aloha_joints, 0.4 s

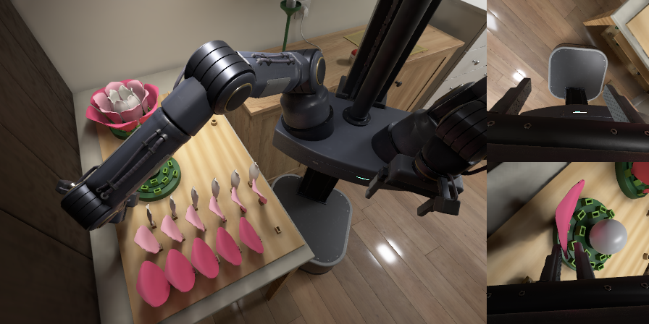R joints 6 61 -40 56 -16 77 56, 484 -517 111, -46 -37 -81, -83 -13 54, 17. L joints -32 14 -2 127 -22 51 45, 302 101 203, 0 0 -100, 0 -100 0, 100. Torso joints 570. Base. Camera 666 -122 684, -55 -22 -80, -39 92 2
[-0.553, 0.246, -0.038, 2.224, -0.383, 0.888, 0.792, 0.91, 0.107, 1.073, -0.696, 0.970, -0.285, 1.348, 0.977, 0.15, 0.570, 0.000, 0.000, 0.000]

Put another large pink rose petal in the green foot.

[-0.553, 0.246, -0.038, 2.224, -0.382, 0.888, 0.792, 0.91, 0.107, 1.070, -0.695, 0.968, -0.285, 1.352, 0.974, 0.20, 0.570, 0.000, 0.000, 0.000]
